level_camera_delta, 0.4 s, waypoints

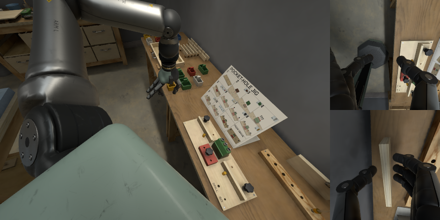R 744 629 66, 9 100 4, -90 10 -43, 30, tips 0 -25 145, 23 23 147, 0 23 147, -23 23 147. L 16 456 458, 1 100 1, 98 -1 20, 44, tips 0 32 145, 23 -100 132, 0 -30 146, -23 -103 129. Base. Head 42 53. Camera 732, 0 80 61, 100 0 0

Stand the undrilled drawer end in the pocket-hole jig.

R501523499500500500501t500500500i500500500m500500500r500500500 L500500500500500500501t500500500i500496497m500500500r500500499 B500500500 E500500
